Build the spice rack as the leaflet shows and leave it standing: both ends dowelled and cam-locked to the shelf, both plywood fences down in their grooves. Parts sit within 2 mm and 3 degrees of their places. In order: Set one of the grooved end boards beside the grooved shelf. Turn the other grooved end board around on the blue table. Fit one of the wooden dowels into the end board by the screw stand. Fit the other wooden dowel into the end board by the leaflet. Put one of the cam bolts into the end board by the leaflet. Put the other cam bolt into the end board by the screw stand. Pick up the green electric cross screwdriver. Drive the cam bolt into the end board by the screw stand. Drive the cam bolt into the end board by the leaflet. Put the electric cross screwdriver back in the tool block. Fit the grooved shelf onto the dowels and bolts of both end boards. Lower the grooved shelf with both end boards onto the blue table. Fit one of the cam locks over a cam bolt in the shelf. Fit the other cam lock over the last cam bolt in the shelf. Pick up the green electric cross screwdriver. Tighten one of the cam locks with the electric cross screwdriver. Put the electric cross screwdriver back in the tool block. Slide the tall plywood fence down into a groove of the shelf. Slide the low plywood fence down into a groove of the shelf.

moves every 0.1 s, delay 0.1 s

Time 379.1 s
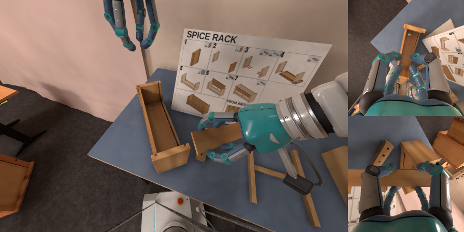C551 R523557284442579521427438528062t500463623i537500623m500538623r461500623e620490284 L481524323489599510529494595027t500520623i519500623m500480623r480500623e418462296 E495552

R493471511517477516500 L503485504496533503500
R493472511517477516500 L503488504496534501500
R491473512517477517500 L503490504496534500500
R486475513517478518500 L503492503496534499500
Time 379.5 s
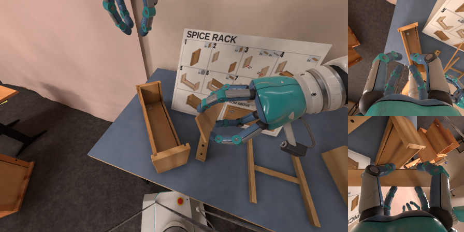C551 R520544289419557515441420485062t500463623i537500623m500538623r461500623e627481281 L482518325489599510573501569027t500520623i519500623m500480623r480500623e420458296 E495552

R481478514517478519500 L503494503496534499500
R474482516516480520500i489499498m499489498 L502495503496534500500
R468485519515481522500 L502496502496534500500
R464487520515482524500i489499498m499489498 L503496502496534499500
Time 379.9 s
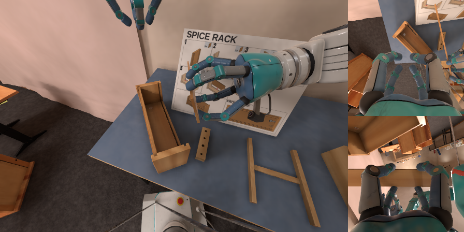C551 R510535296405530497476417450062t500463623i537500623m500538623r461500623e626486281 L484516327495600507597503524027t500520623i519500623m500480623r480500623e419457296 E495552

R463489519514483523500i489499498m499489498r512499498 L503495503496534499500
R470491515511486519500i489499498m499489498r512499498 L503495503496534499500
R478492510508490514500i489499498m499489498r512499498 L503495502496533499500
R489495504505495507500i489499498m499489498r512499498 L503496501497525499500
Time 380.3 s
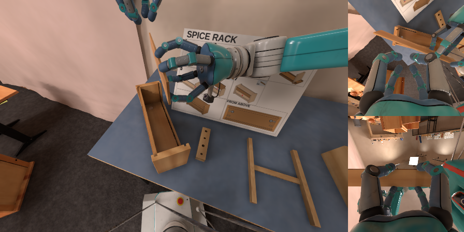C551 R496531303403502476515427434062t500463623i537500623m500538623r462500623e610503285 L485515328499600502596501473027t500520623i519500623m500480623r480500623e420457296 E495552

R497497500502499502500i489499498m499489498r512499498 L502497500498517500500
Ri489499498m498489498r512499498 L501498499499510500500
Ri489499498m498489498r512499498 L501498499500505500500
Ri489499498m498489498r512499498
